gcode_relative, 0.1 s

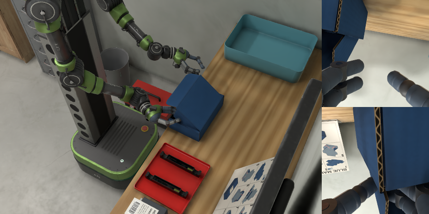R 525 -81 101, 98 21 1, -21 98 -2, 0, tips 0 -4 144, 12 9 146, -12 10 145. L 481 218 120, 97 -14 -21, 13 99 -9, 28, tips 0 23 145, 12 -22 146, -12 -22 146. Base. Camera 1010 -932 1522, -33 49 -80, 86 50 -5

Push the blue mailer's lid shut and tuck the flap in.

T1 G91 G1 X0.3 Y-0.2 Z-0.2
T1 M100 (thumb) 0.0 -0.1 1.3
T1 M100 (index) 0.0 -0.9 -1.1
T2 G91 G1 X9.2 Y1.3 Z6.0 A-6.4 B0.9 C1.9 S38.7
T2 M100 (thumb) 0.0 3.1 0.0
T2 M100 (index) 0.0 -5.3 -0.1
T2 M100 (middle) 0.0 -5.4 0.1
